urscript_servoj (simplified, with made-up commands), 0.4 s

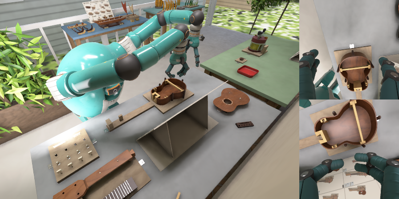R joints 141 15 -77 61 110 -95 26, 461 172 190, 0 4 -100, 62 78 3, 20, tips 0 -19 129, 12 18 131, -12 18 131. L joints 143 98 -98 101 -69 99 -3, 470 380 198, 0 0 -100, 82 -58 0, 126, tips 0 75 145, 12 -74 147, -12 -74 147. Torso joints 364. Base. Camera 670 -481 646, -37 63 -68, 87 48 -3
right: servoj([2.4647, 0.2693, -1.3359, 1.0702, 1.9217, -1.6497, 0.4625])
right: rq_move(215)
right: set_thumb([0.000, -0.019, 0.129])
right: set_index([0.012, 0.018, 0.131])
right: set_middle([-0.012, 0.018, 0.131])
left: servoj([2.5026, 1.7074, -1.7141, 1.7613, -1.1966, 1.7225, -0.0567])
left: rq_move(0)
left: set_thumb([0.000, 0.075, 0.145])
left: set_index([0.012, -0.074, 0.147])
left: set_middle([-0.012, -0.074, 0.147])
set_torso([0.364])
set_base([0.000, 0.000, 0.0000])

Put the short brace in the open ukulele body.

right: servoj([2.5093, 0.4963, -1.3354, 1.1236, 1.9877, -1.7610, 0.5057])
right: set_thumb([0.000, -0.019, 0.130])
left: servoj([2.5051, 1.7068, -1.7126, 1.7601, -1.1965, 1.7259, -0.0561])
set_torso([0.363])
